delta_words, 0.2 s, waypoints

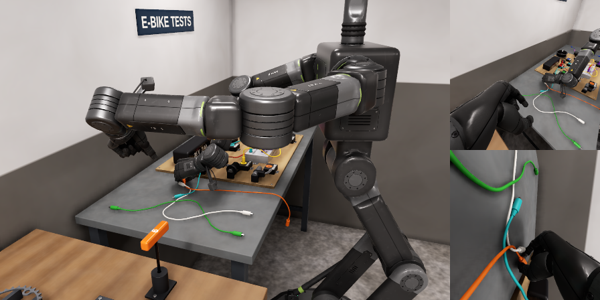R -175 588 1237, -16 68 71, -98 -3 -19, 0, tips 15 36 124, 16 59 125, 7 43 73, -10 40 64, -21 39 58. L -197 308 807, 45 82 36, 63 0 -78, 10, tips 15 -29 124, 15 -65 126, 6 -44 74, -10 -40 65, -22 -39 59. Base. Camera 1421, -1 35 94, 100 2 0

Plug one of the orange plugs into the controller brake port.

R right 0t502512496i502489496m500500497r500500497l501501497 L right 0 close 1t500500500i501500500m500500500r500500500l500500500
